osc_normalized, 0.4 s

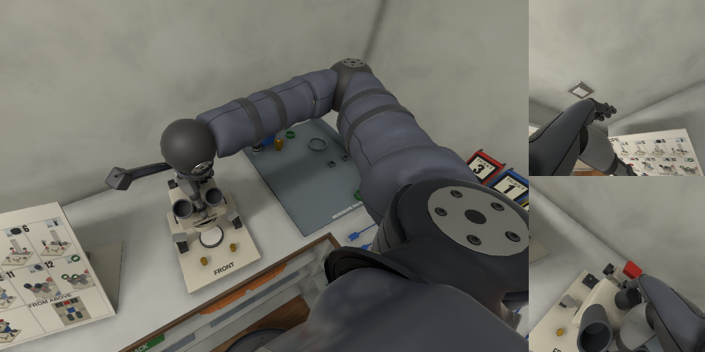R 431 -129 211, -15 2 -99, 96 -22 -16, 82, tips 15 -1 125, 24 99 127, 6 94 126, -10 43 56, -22 42 51. L 551 200 443, 0 0 -100, -100 0 0, 96, tips 15 12 123, 21 -106 124, 4 -106 125, -13 -107 122, -28 -104 102. Base. Head -40 50. Camera 110 -50 644, 49 -41 -77, -64 -76 0

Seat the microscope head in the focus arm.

[0.002, -0.001, -0.062, 0.000, 0.000, 0.000, -0.39, 0.000, 0.000, 0.000, 0.000, 0.000, 0.000, 0.000, 0.000, 0.000, 0.000, 0.000, 0.000, 0.000, 0.000, 0.000, 0.000, 0.000, 0.000, 0.000, 0.000, 0.000, -1.00, 0.000, 0.000, 0.000, 0.000, 0.000, 0.000, 0.000, 0.000, 0.000, 0.000, 0.000, 0.000, 0.000, 0.000, 0.000, 0.000, 0.000, 0.000, 0.000, 0.000]
